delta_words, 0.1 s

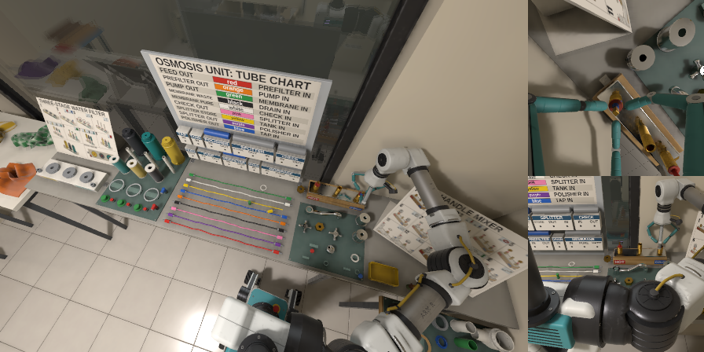R 442 901 428, 0 100 0, -100 0 -9, 32, tips 0 -23 167, 20 11 167, -19 11 167. Base. Camera 972, 0 86 51, 100 1 0

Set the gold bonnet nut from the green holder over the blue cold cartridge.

R left 11 up 25 near 11 ccw 2 open 1t500501499i500500500m500500500 B500500500
